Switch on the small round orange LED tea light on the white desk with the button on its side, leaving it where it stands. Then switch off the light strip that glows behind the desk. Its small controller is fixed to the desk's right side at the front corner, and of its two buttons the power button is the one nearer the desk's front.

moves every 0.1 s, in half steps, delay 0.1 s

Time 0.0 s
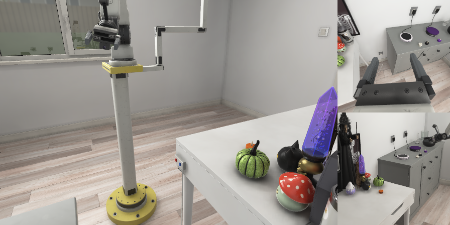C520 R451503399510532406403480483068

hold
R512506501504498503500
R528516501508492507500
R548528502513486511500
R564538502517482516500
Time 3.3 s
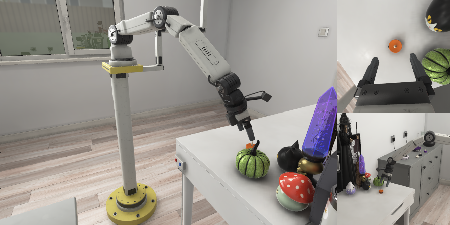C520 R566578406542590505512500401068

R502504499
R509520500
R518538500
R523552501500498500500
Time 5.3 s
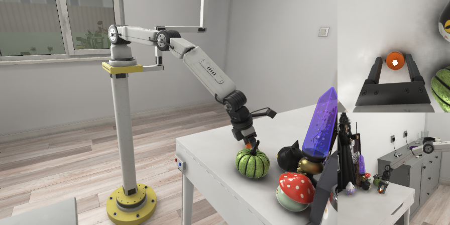C520 R572593406542590506513500401058

hold
R495484498
R487458498500498500500
R470442498499496498500
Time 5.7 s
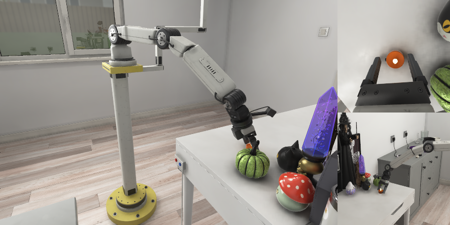C520 R572590406543590505513500401058

R449442502497494499500
R433450506496494500500
R414470509496492500500
R397488511497492499460
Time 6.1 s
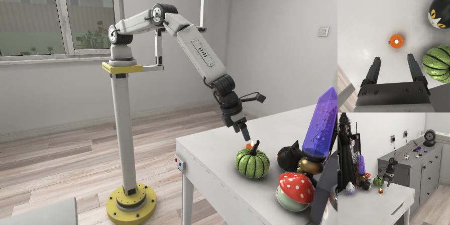C520 R560579406543590505517497402058

R389498513499492498460
R388500516501490497460
R390502515504488491476
R391500516510488484500
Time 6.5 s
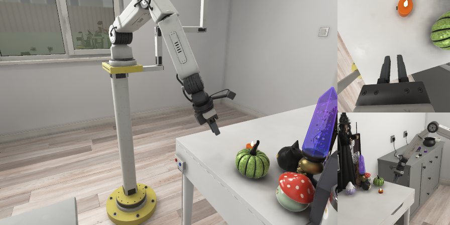C520 R537578409545589507523496403003

R391500516509488479500
R394504517509488479500
R396516516511488478500
R403532517511488478500
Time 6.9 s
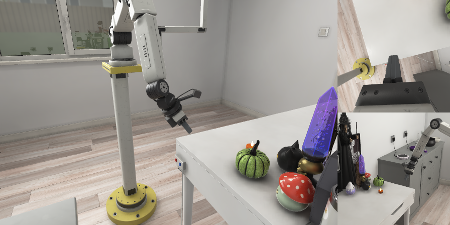C520 R514579413557581518531499405000

R419558518509488479500
R439580516509488479500
R465596516511488478500
R487602514509490479500
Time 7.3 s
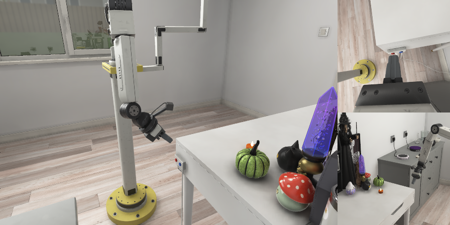C520 R498592416567569529539501408000

R503598510508492480500
R508588507505494484500
R510568506
R506548503501500497500
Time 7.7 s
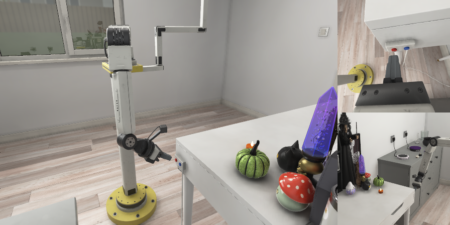C520 R499612418573558536544500410000

R503524501
R500508500
hold
hold
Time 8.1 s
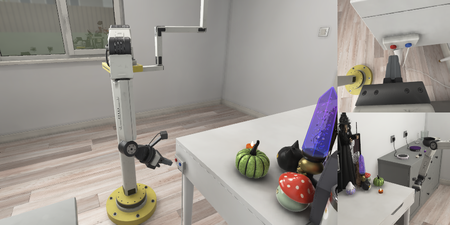C520 R499616419574557536544500410000

R508498503
R516498505
R517498507
R515498508
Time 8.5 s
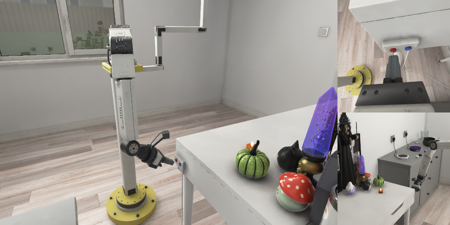C520 R502616419574557536544500410000

R514498506
R514498504
R508498503
R508498503
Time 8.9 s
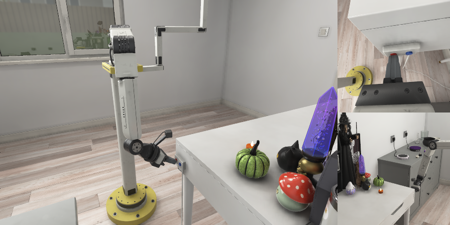C520 R503616420573558536544500410000

hold
hold
R486496491
R462490479501500497540
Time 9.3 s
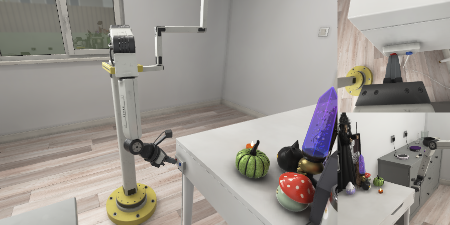C520 R503616420573558536544500410000

R438478467500500500540
R423464461500500500540
R421458462500500500540
R428458466
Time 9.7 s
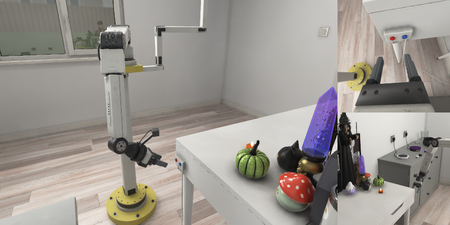C520 R490610413574557536544500410056

R445466472
R460476480
R479486491
R492496497
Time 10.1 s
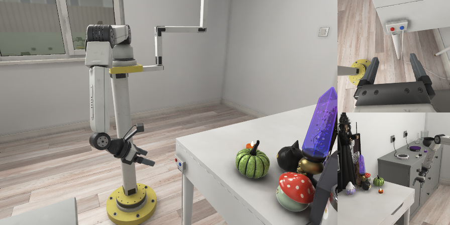C520 R479604408574558536544500410068

hold
hold
hold
hold
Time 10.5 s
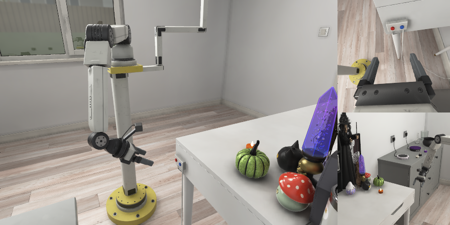C520 R479604408573558536544500410068

hold
hold
hold
hold
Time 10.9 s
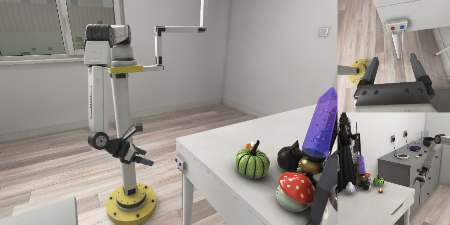C520 R479604408573558536544500410068

hold
hold
hold
hold
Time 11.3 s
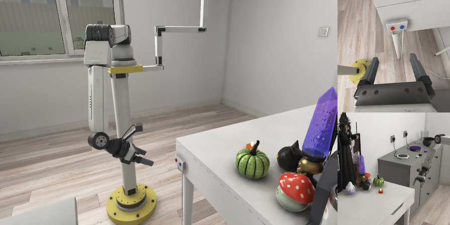C520 R479604408573558536544500410068

hold
hold
hold
hold
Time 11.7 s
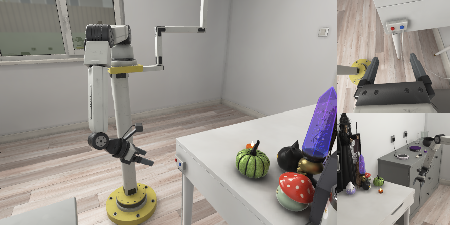C520 R479604408573558536544500410068

done
